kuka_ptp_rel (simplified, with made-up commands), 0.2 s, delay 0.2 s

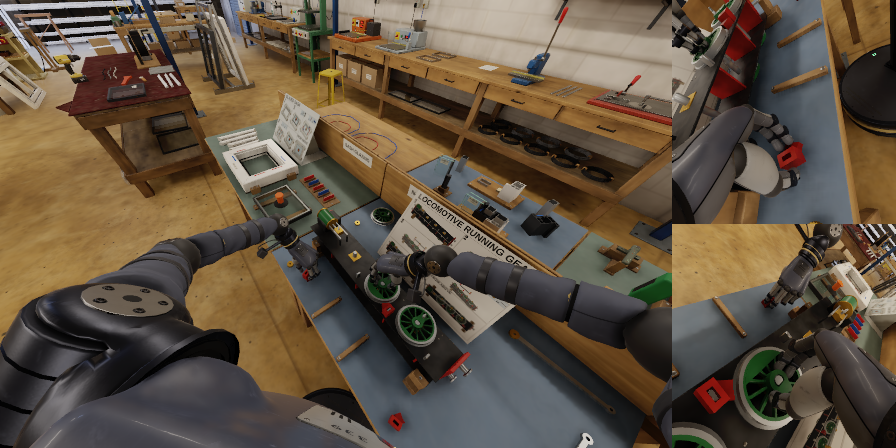R joints 74 19 -109 85 88 -29 -20, 479 52 140, 1 0 -100, 13 99 0, 23, tips 14 26 125, 24 65 125, 6 64 125, -10 43 56, -22 42 51. L joints 31 48 -53 63 103 -67 -102, 452 326 28, 0 0 -100, 8 100 0, 30, tips 15 -24 125, 24 -69 125, 6 -69 125, -10 -41 66, -22 -39 60. Torso joints 900. Base. Camera 120 35 770, 60 30 -74, 45 -89 0

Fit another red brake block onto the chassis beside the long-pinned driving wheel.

R: PTP_REL {A1 0.10, A2 0.02, A3 0.06, A4 0.05, A5 0.07, A6 -0.11, A7 -0.01}
R: GRIP(40.9)
R: SET_thumb({thumb_x 0.7, thumb_y -6.3, thumb_z -1.1})
R: SET_index({index_x 0.0, index_y 7.5, index_z -0.1})
R: SET_middle({middle_x 0.1, middle_y 6.0, middle_z 0.0})
R: SET_ring({ring_x 0.0, ring_y -0.8, ring_z 1.5})
R: SET_little({little_x -0.3, little_y 0.0, little_z 2.9})
L: PTP_REL {A1 -0.06, A2 -0.07, A3 0.14, A4 -0.24, A5 0.13, A6 0.17, A7 0.13}
L: GRIP(7.3)
L: SET_thumb({thumb_x 1.1, thumb_y 1.2, thumb_z 0.1})
L: SET_index({index_x 0.1, index_y 1.3, index_z 0.1})
L: SET_middle({middle_x 1.0, middle_y -2.2, middle_z 0.2})
